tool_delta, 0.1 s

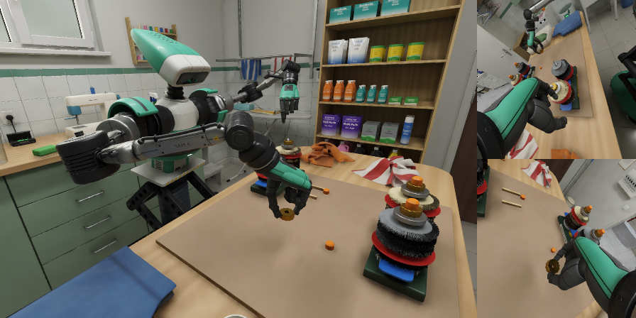R 99 293 446, 0 100 -1, 97 0 23, 17, tips 15 25 124, 15 68 125, 7 45 63, -10 42 56, -22 42 51. L 182 185 960, 0 100 0, 23 0 97, 28, tips 15 -17 124, 15 -76 125, 6 -44 74, -10 -41 66, -22 -39 60. Base. Camera 413, -1 35 94, 100 3 0

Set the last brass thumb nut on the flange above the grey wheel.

R550515482500500486485t501514497i502486496m500500500r500500500l500500500 L500500500500500500501t500500500i500500500m500500500r500500500l500500500 B500500500
